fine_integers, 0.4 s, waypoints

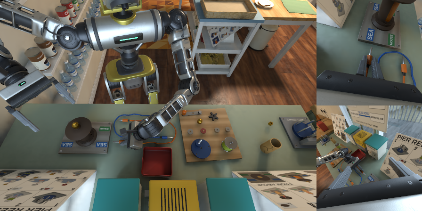R 382 -282 328, 67 47 -57, 57 -82 0, 110. L 406 -129 33, -19 -64 -74, -96 28 0, 14. Base. Camera 691 -63 742, -51 18 -84, 29 96 3
38173,-28183,32780,-24471,-7730,-12727,11000,40625,-12874,3294,14967,-19937,5762,1432,0,0,0

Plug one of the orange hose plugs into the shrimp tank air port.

38159,-28182,32786,-24472,-7731,-12729,11000,41383,-12076,15698,14960,-19942,5735,0,-16,1,-1
